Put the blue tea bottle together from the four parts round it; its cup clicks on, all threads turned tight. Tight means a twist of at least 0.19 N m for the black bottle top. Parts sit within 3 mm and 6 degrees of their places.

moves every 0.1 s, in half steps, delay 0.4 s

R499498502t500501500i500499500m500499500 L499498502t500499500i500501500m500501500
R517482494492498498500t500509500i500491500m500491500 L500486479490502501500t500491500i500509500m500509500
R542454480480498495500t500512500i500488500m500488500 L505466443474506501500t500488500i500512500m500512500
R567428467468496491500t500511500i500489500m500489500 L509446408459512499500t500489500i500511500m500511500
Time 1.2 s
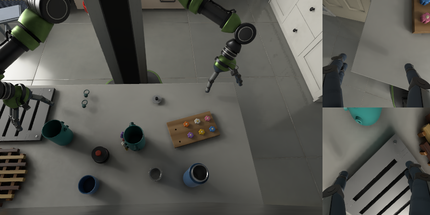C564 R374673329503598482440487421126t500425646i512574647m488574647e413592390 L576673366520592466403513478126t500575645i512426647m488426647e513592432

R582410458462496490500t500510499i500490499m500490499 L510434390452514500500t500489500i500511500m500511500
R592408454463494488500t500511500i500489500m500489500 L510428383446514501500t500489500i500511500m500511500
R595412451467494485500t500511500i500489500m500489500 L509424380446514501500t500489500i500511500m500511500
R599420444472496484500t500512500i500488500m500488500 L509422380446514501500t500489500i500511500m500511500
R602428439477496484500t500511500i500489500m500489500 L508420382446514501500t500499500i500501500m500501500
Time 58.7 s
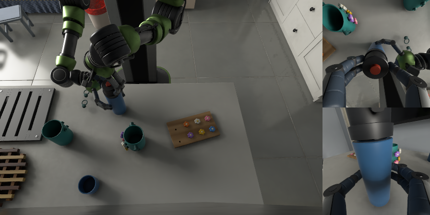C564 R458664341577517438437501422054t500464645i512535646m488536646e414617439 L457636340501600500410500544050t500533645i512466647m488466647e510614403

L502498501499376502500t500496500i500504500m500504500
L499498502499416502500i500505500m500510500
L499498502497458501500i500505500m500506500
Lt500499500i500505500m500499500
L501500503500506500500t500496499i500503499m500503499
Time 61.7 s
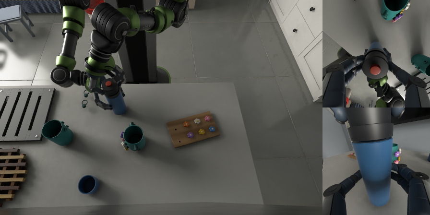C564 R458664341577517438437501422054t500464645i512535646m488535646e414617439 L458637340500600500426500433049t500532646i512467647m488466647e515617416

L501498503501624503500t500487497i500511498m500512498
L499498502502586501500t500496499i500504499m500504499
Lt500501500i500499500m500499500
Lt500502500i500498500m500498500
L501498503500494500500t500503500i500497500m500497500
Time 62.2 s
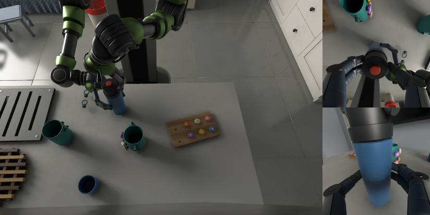C564 R458664341577517438437500422054t500464645i512535646m488535646e414617439 L458637340501600500400501509046t500531645i512468647m488467647e512616408

L502498501500454500500t500503500i500497500m500497500
L502500501500410500500m500497500
L503500502500380500500t500502500m500499500
L503498502497372501500t500502500
L502498501497370501500m500501500
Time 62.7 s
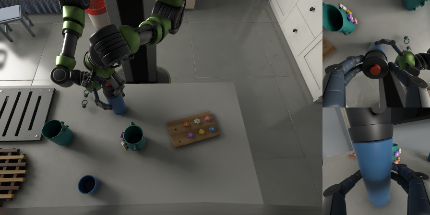C564 R458664341577517438437501422054t500464645i512535646m488535646e414617439 L457637340501600500410500544051t500534645i512466647m488465647e510614403

L500498500497378501500t500496501i500504500m500504500
L499498502497416501500i500505500m500511500
L499498502497458501500m500506500
Lt500495500i500505500m500499500
L501500503500506500500t500496499i500502500m500503499
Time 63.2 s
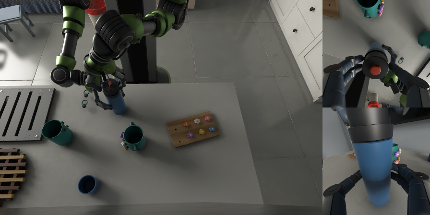C564 R458664341577517438437500422054t500464645i512535646m488535646e414617439 L458637340501600501407501463056t500537645i512464647m488463647e514617413

L501500503500548500500t500490497i500507498m500509498
L501500503500590500500t500485495i500513497m500516497
L499500502500620500500t500482495i500514497m500516497
L499498502502628501500i500514497
L499498502502630501500
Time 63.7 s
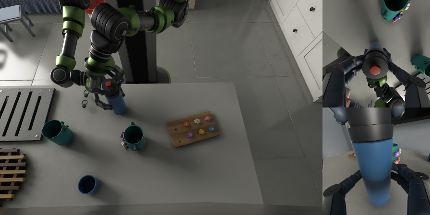C564 R458664341577517438437501422054t500464645i512535646m488535646e414617439 L458637340500600500426500432049t500532646i512467647m488465647e515617416

L499498502501624503500
L499498502501586503500
L499498502499544502500
hold
L501498503500502500500
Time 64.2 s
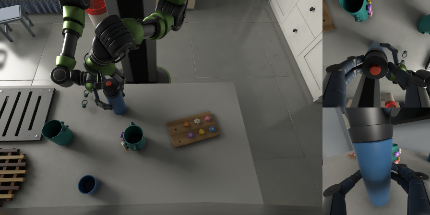C564 R458664341577517438437500422054t500464645i512535646m488535646e414617439 L458637340501600500400501509046t500531645i512468646m488467646e512615408

hold
Lt500487497i500510498m500512498
Lt500496499i500504499m500504499
Lt500501500i500499500m500499500
L501498503500498500500t500502500i500498500m500498500
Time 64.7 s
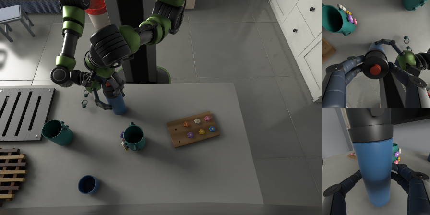C564 R458664341577517438437501422054t500464645i512535646m488535646e414617439 L457637340500600500411501546046t500531645i512468646m488467646e510614403

L501498503500490500500t500503500i500497500m500497500
L502498501500454500500t500503500i500497500m500497500
L502498501500412500500
L502500501500382500500t500502500m500499500
L502498501497372501500t500502500
L502498501497370501500
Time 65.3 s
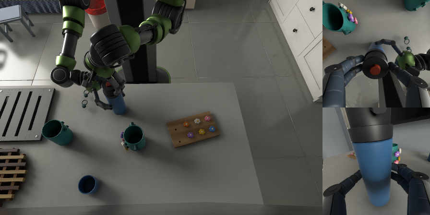C564 R458664341577517438437501422054t500464645i512535646m488535646e414617439 L457637340501600500407500537053t500535645i512465646m488464647e510614404

L502498501497376501500t500496500i500504500m500504500
L499498502499416502500i500505500m500510500
L499498502499458502500m500510500
Lt500496500i500505500m500499500
L501500503498506499500t500497500i500502500m500502499
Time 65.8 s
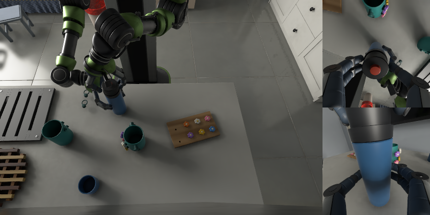C564 R458664341577517438437500422054t500464645i512535646m488535646e414617439 L458637340501600501411501454056t500537645i512464646m488463646e514617413

L501500503498540499500t500491498i500506499m500508498
L501500503500574500500t500485496i500512497m500515497
L499500502500598500500t500483496i500514497m500515497
L499500502500606500500i500514497m500516497
L499498502500608500500
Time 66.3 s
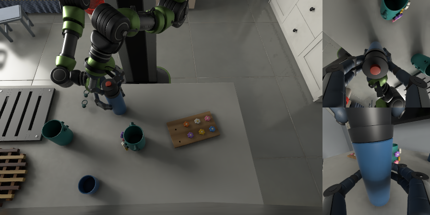C564 R458664341577517438437501422054t500464645i512535646m488535646e414617439 L458637340500600500425500434049t500533645i512467647m488466647e515617416

L499498502502604501500t500484496
L499498502501584503500
L499498502501558503500
L501498503500540500500
L501498503500532500500
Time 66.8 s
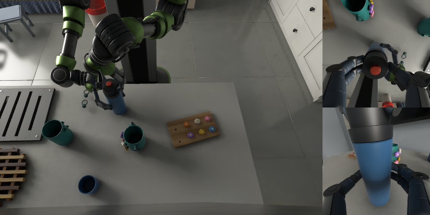C564 R458664341577517438437500422054t500464645i512535646m488535646e414617439 L458637340501600500400501503046t500531645i512468646m488467646e513616410

L501498503500522500500
hold
hold
hold
Lt500492498i500507499m500508499
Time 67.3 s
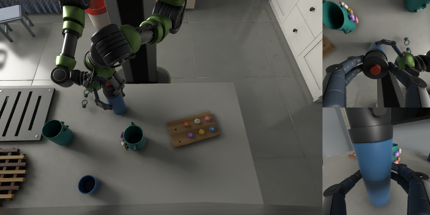C564 R458664341577517438437500422054t500464645i512535646m488535646e414617439 L457637340500600500410500543046t500531645i512468646m488467646e510614404

Lt500500499i500501500m500501500
Lt500502500i500499500m500499500
L500498500500492500500t500502500i500497500m500497500
L500500500500454500500t500502500i500497500m500497500
L502500501500410500500t500502500i500497500
L503500502500382500500i500498500m500498500
L503498502498372499500t500502501m500499500
L502498501497370501500
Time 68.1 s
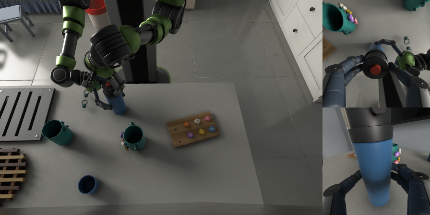C564 R458664341577517438437501422054t500464645i512535646m488535646e414617439 L457637340500600500409500542051t500534645i512466646m488465647e510614403

L499498502497376501500t500496501i500504500m500504500
L499498502499416502500i500505500m500510500
L499498502499458502500t500495500m500505500
Lt500498500i500500501m500499500
L501500503498502499500t500493499i500504500m500504499
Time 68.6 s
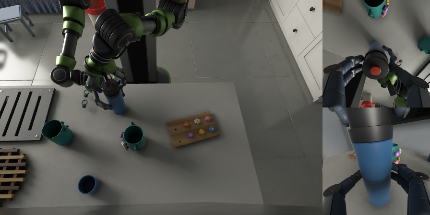C564 R458664341577517438437500422054t500464645i512535646m488535646e414617439 L458637340501600501411501454056t500537645i512464646m488463647e514617413

L501500503498514499500t500487497i500509498m500511498
L501498503500524500500t500482495i500515497m500516497
L501498503500530500500
L501498503500532500500t500483495i500515497m500516497
L499498502500532500500
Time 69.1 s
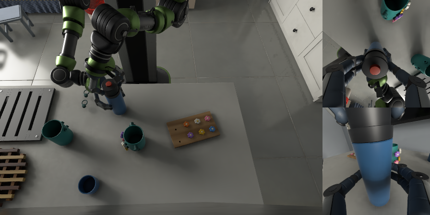C564 R458664341577517438437501422054t500464645i512535646m488535646e414617439 L458637340500600500425500434048t500531645i512467647m488466647e515617416

L499498502500532500500
L499498502499534502500
L501498503499534502500
L502498501500532500500
L502498501500532500500
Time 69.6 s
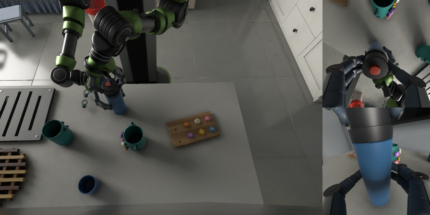C564 R458664341577517438437500422054t500464645i512535646m488535646e414617439 L458637340501600500413501451046t500530645i512468647m488467647e515617415

L501498503500532500500
L501498503500534500500
L499498502500532500500
L499498502500532500500
L501498503502532501500
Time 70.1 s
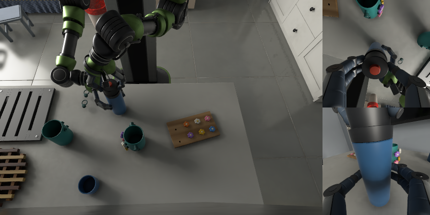C564 R458664341577517438437500422054t500464645i512535646m488535646e414617439 L458637340500600500403500475046t500530645i512468647m488467647e514617413

L501498503502532501500
L501498503499526502500
L499498502499520502500
L501498503500514500500
Rt500543484i500466488m500466488 L499498502500514500500
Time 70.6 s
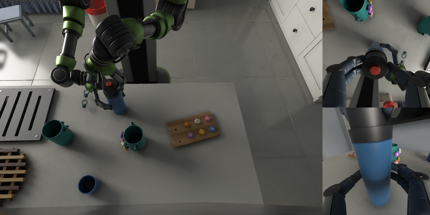C564 R458664341576517438437500422054t500464645i512535645m488535645e414617439 L458637340501600500400501499046t500530645i512468647m488467647e513616410

R501498503500500500500 L501498503500498500500
hold
hold
hold
hold
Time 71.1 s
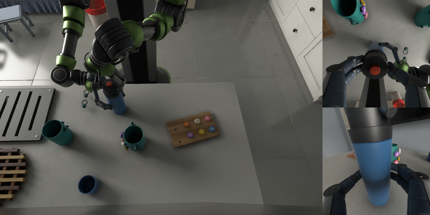C564 R457664341576517437436501423054t500463645i512534645m488535645e414617440 L457637340501600500401501511046t500530645i512468647m488467647e512615408

Rt500531491i500475493m500475493 Lt500488497i500511498m500511498
Rt500509499i500492499m500492499 Lt500497500i500503500m500503500
Rt500499500i500501500m500501500 Lt500501500i500499500m500499500
Rt500498500i500502500m500502500 Lt500502500i500498500m500498500
Rt500497500i500503500m500503500 Lt500503500i500497500m500497500
Rt500497500i500504500m500504500 Lt500505500i500496500m500496500
Rt500491500i500509501m500509501 Lt500507500i500494500m500493500
Rt500493500 Lt500506500i500496500
Rt500495500m500505501 Lm500499500
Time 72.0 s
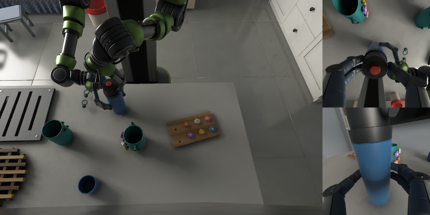C564 R458664341576517438437501423059t500460645i512537645m488537645e414617440 L457637340500600500400500509051t500533645i512466647m488465647e512616408

Rt500499500
L502498501
R499500502 L502494501
R495500504 L502484501
R489500512 L503468499497502501500
R476500521 L506454494495504501500
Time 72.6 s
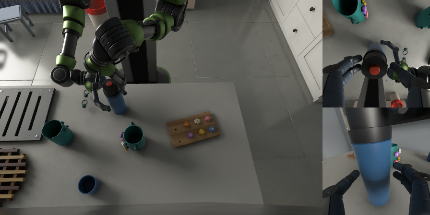C564 R458664341576517438437501423076t500453645i512546646m488546646e414617439 L457637340500600500400500509063t500540645i512461647m488460647e512616408

R457500530 L516442477485508505500
R437500533501502503500t500501500i500499500m500499500 L531440455479516509500
R416500521502506508500t500506500i500495500m500495500 L550452430468522511500
R408494500503512511500t500501500i500499500m500499500 L566470411462526513500
R408476467505520515500 L578494402458528513500
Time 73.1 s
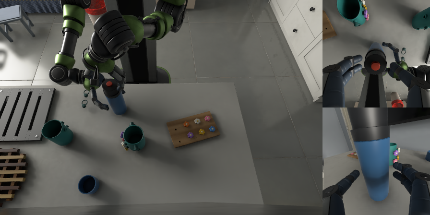C564 R453664344576517438437501423076t500453645i512546646m488546647e416617441 L458630339499600497401499511063t500540645i512461647m488460647e512615406

R422456439509528517500 L583514400459528511500
R448438414509534517500t500499500 L582532407461526507500
R472428401511538513500 L577536415464522507500
R495432389510542510500 L560532436472518505500
R509444380511544509500 L544522456479512504500
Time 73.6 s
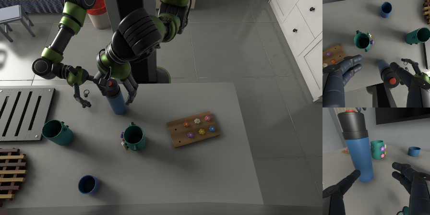C564 R436662343569524432430498428072t500455646i512544646m488544647e420616441 L470624321488596474404496529063t500540645i512461647m488460647e515614403

R520464373511546504500 L522512478
R525484369512546503500 L508504493
R528506368513548501500
R530524369512548500500
R530540372513548498500
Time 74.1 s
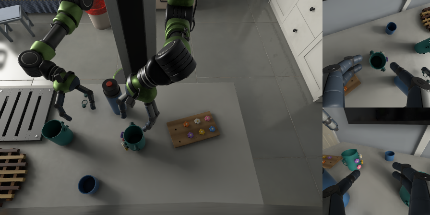C564 R431649319543537418412496452073t500454646i512544646m488544647e417617439 L484631305478587456410499543063t500540645i512461647m488460647e520614402

R528550375513548498500
R527558382513548498500
R524558391513544498500
R520548414510536499500
R515536439507526500500
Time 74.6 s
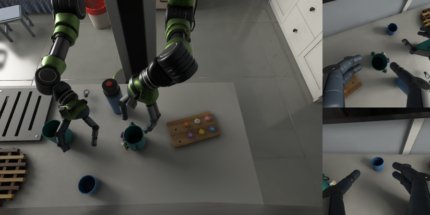C564 R436653289512546412401499486073t500454646i512544646m488544647e412618424 L485631304478586455410500543063t500540645i512461647m488460647e520614402

R509522468 L501498503
R504510489500506500500
R500502500500502500500
hold
hold
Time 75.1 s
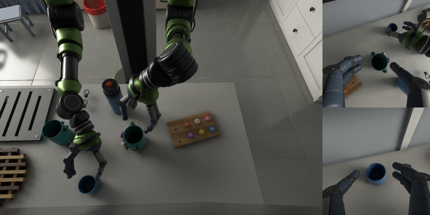C564 R440664268488552416401500515073t500454646i512544646m488544647e416615402 L485631304478587455410500543063t500540645i512461647m488460647e520614402

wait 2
R500502500
R500518496
R500536488
R499548486
R499550486
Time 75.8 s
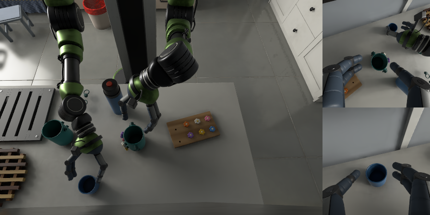C564 R440665267486553416401500516073t500454646i512544646m488544647e416615400 L485631304478587455410500543063t500540645i512461647m488460647e520614402

R500540488
R500528493
R498516496
R498508499
hold
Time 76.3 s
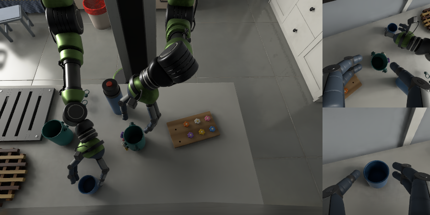C564 R440674264486553416401500516073t500454646i512544646m488544647e418612393 L485631304478587455410500543063t500540645i512461647m488460647e520615402

hold
hold
Rt500508500i500491500m500491500
Rt500512500i500488500m500488500
Rt500512500i500488500m500488500
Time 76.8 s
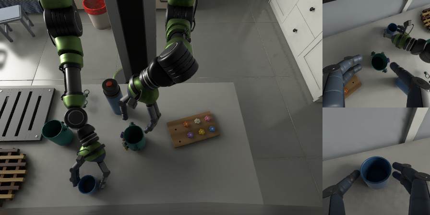C564 R440677263486553416401500516073t500454646i512544646m488544647e418611391 L485631304478586455410500543063t500540645i512461647m488460647e520615402

Rt500504500i500497500m500497500
Rt500519495i500486497m500486497
Rt500535487i500474493m500474493
Rt500542482i500467490m500466490
Rm500466490
R502492504495494509500t500541482i500464488m500463488
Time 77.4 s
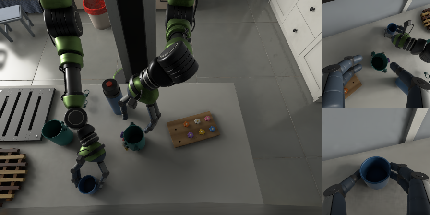C564 R440677263486553416401500516057t500462646i512536647m488536647e418611391 L485631304478586455410500543063t500540645i512461647m488460647e520615402

R506478506486484524500
R508464509476476542500t500541483
R509454512470470552500
R512450516468468555500
R513450517469468558500
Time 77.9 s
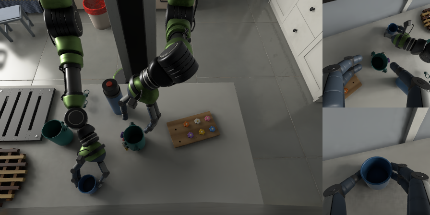C564 R440677263486552416401499516054t500465644i512536646m488536646e418611391 L485631304478586455410500543063t500540645i512461647m488460647e520615402

R512450519469468558500
R510450519470466559500
R508452523473466558500
R504452525473466558500
R502456529475468559500
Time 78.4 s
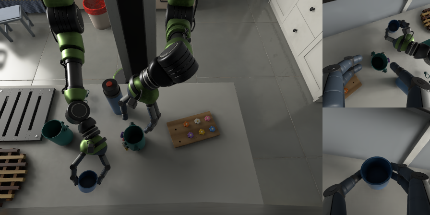C564 R442667265491528405407464498053t500465644i512536646m488536646e417614398 L485631304478586455410500543063t500540645i512461647m488460647e520615402

R497458533476468562500
R495462536479470564500
R489470542481472565500
R485476547483474564500
R478484554485476565500
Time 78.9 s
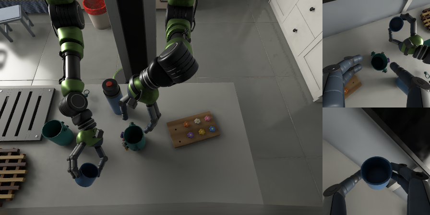C564 R444656270509507401435425489053t500465644i512536646m488536646e415616406 L485631304478586455410500543063t500540645i512461647m488460647e520614402

R473490563488480569500
R470500572489484570500
R466510582489490570500
R464520595489496570500
R463526603491504571500
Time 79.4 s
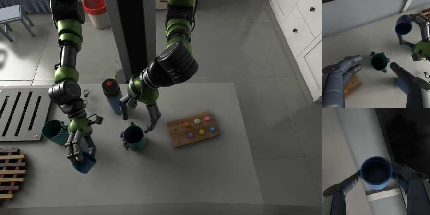C564 R442650280529503404483402492053t500465644i512536646m488536646e413618417 L485631304478586455410500543063t500540645i512461647m488460647e520614402

R465530612489512570500
R471530610489520567500
R475524603484528563500
R475508587476536558500
R475490575468540551500
